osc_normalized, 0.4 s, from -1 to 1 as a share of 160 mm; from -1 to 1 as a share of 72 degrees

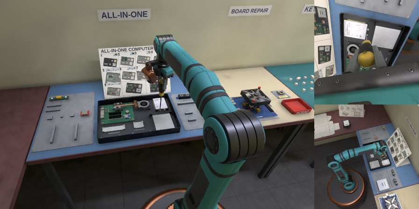R 556 105 184, 0 0 -100, -86 -51 0, 31. Camera -293 213 786, 75 -8 -65, -7 -100 3

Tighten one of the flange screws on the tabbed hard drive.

[-0.013, -0.004, -0.024, 0.001, 0.003, -0.464, 0.61]
